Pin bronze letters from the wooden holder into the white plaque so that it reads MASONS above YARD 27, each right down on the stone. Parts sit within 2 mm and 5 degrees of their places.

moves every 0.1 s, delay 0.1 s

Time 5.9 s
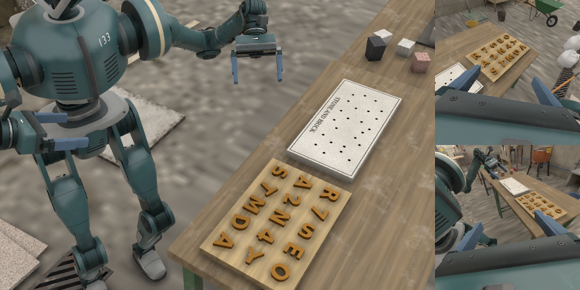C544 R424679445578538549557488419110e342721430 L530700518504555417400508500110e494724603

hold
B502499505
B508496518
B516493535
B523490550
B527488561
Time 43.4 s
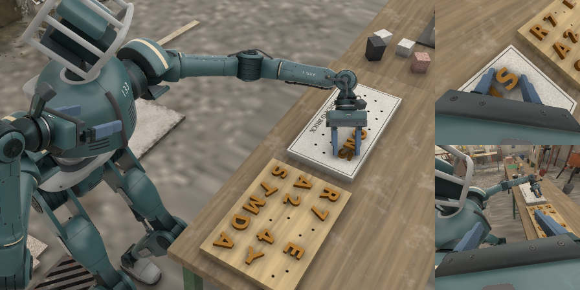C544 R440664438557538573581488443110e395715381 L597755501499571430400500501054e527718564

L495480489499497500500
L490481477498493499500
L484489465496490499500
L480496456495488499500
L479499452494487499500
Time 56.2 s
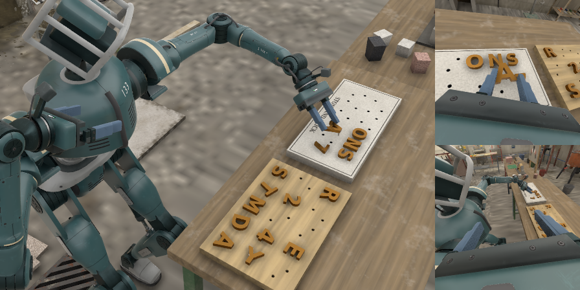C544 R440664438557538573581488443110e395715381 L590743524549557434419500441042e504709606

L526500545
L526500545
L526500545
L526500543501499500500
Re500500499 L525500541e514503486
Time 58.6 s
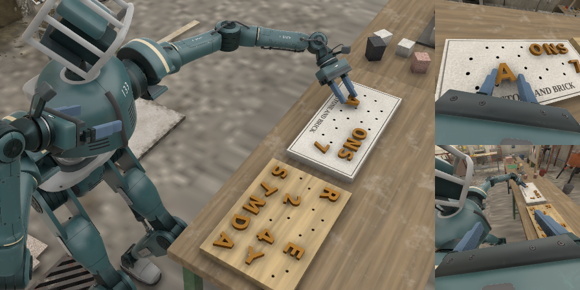C544 R440664438557538573581488443110e395715381 L612750563549557434419500441042e510713599

L500505500
L500505500
L500506500
L500504500
L500502500
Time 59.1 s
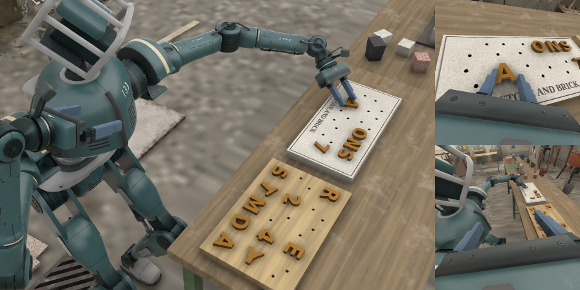C544 R440664438557538573581488443110e395715381 L612753563549557434419500441042e511714599

hold
hold
L500501500500500500510
hold
hold
hold
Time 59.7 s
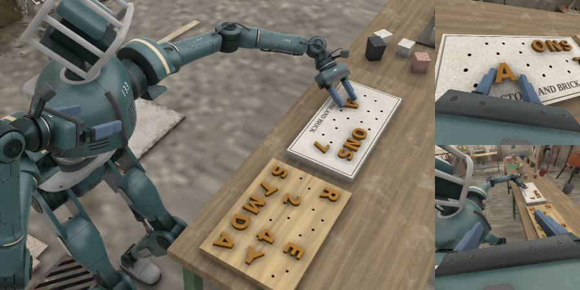C544 R440664438557538573581488443110e395715381 L612754563549556434419501441052e510714599

L500496500
L500487500
L496480493500498500500
L489480481500496501500
L482486469501495501500
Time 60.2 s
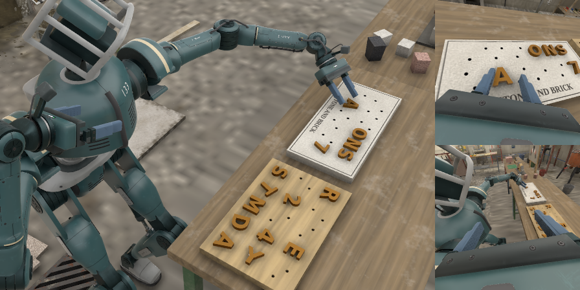C544 R440664438557538573581488443110e395715381 L610748561550557435420500440052e509712600

L477494460501493502500
L474499454501492502500
L472501452500492502500
L471501452500492501500
L472500453500492501500
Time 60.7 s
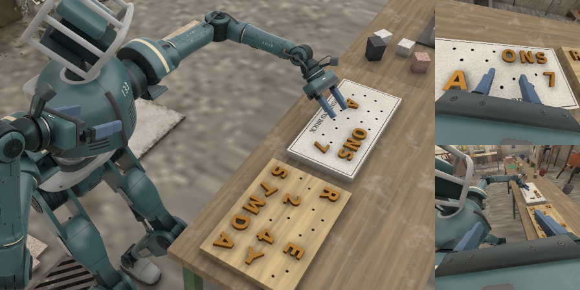C544 R440664438557538573581488443110e395715381 L598746538557560443429500429052e502708607

L472500452500492502500
L473500452500492502500
L473499454501491502500
L474499454501491501500
L474499454500491501500e523508475
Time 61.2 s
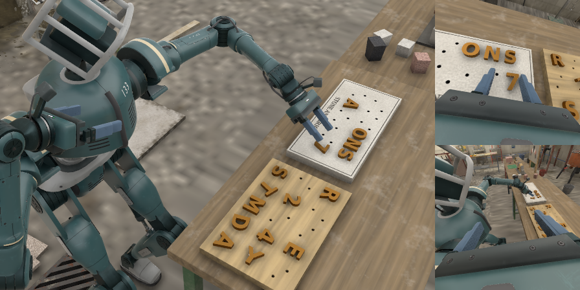C544 R440664438557538573581488443110e395715381 L584746515562562452439499420052e507711603

L473499453500491501500
L474499454501491501500
L474500455501491502500
L473500453500492502500
L473500454500492501500
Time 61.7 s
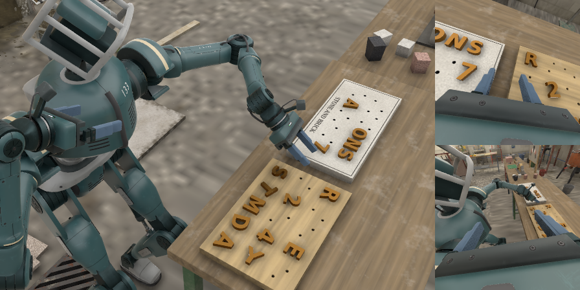C544 R440664438557538573581488443110e395715381 L568746488568564464455498411052e520716584

L473500454501492501500e518506441
L473500454501491501500e514503437
L473499454501491501500
L472500453501492501500
L473500453501492502500e498495436
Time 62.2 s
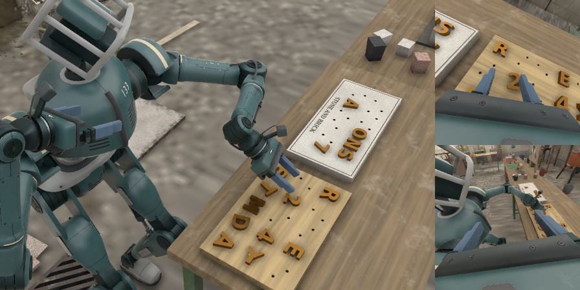C544 R440664438557538573581487443110e395715381 L553746463571566476469499405052e528720552

L473501454501492502500e494481438
L473500454500492501500e490471441
L472500454500492501500e484468441
L473500455501492501500e476475441
L473499454501492501500e470480444
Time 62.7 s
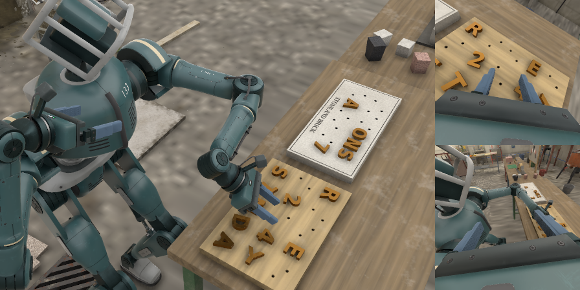C544 R440664438557538573581488443110e395715381 L539747441572569487483499401052e523710519

L473500455500492501500e465487447
L474499456500492501500
L479503464500494501500
L486509477500497501500
L495510490
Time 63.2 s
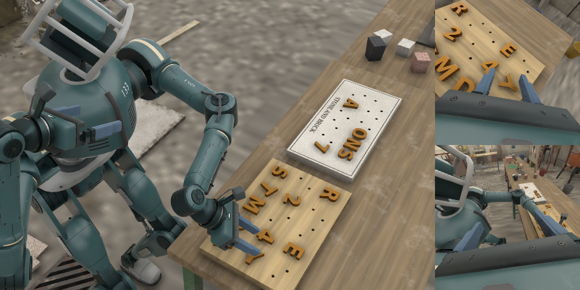C544 R440664438557538573581488443110e395715381 L525747418571570499498501400052e504705492

L499506497
L500502499499500500500
L500500500
hold
hold
hold
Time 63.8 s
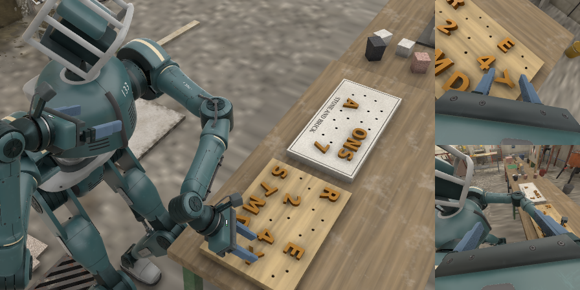C544 R440664438557538573581488443110e395715381 L524750416571571499499500400052e501707489

hold
L499504500501500500510
L497509500
L496512500
L497511500
L499510500500500501500
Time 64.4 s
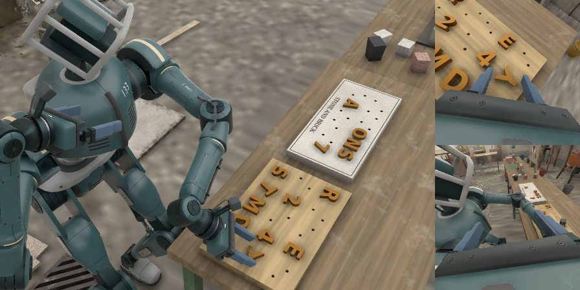C544 R440664438557538573581488443110e395715381 L523753416571571500499501400062e501708489

L500509500
L500506500
hold
hold
L500500500500501500460
L500500500500501500460
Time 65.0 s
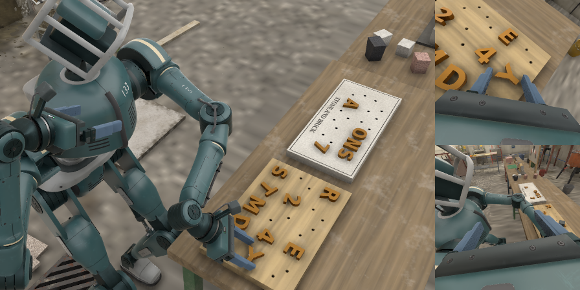C544 R440664438557538573581488443110e395715381 L523756416570571500499501400062e500710488

L500500500500500500460
L500500500500499500460
L500498500500500500490
L500491500500500500490
L500482500500500500490
